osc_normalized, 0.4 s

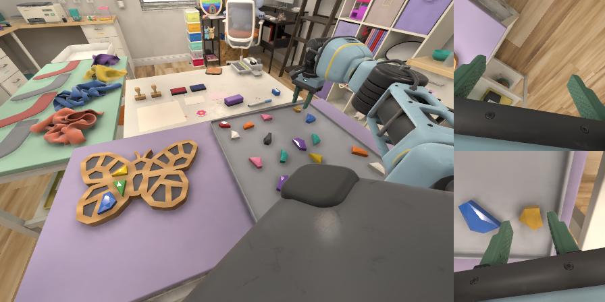R 467 -740 48, 1 0 -100, 99 -13 1, 47. L 414 336 286, 0 0 -100, 0 100 0, 110. Base. Head -43 46. Camera 198 -55 431, 51 -47 -72, -68 -73 0

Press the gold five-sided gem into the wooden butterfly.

[-0.002, -0.005, -0.114, 0.000, 0.000, 0.000, 0.14, 0.000, 0.000, 0.000, 0.000, 0.000, 0.000, -1.00, 0.000, 0.000, 0.000, 0.000, 0.000]
